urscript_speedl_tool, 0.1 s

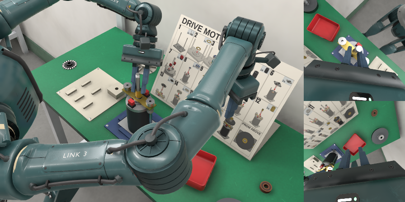R 178 541 489, -1 100 -1, 45 0 -89, 26. L -38 607 625, -13 82 -56, -97 0 24, 18. Base. Camera 1587, 0 73 69, 100 0 0

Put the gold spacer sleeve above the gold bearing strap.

speedl(in_tool([0.000, 0.000, 0.000, 0.00, 0.00, 0.00]), a=5) # right
rq_move(195) # right
speedl(in_tool([-0.011, -0.001, 0.016, -0.06, 0.00, 0.07]), a=5) # left
rq_move(255) # left
set_base([0.000, 0.000, 0.00])
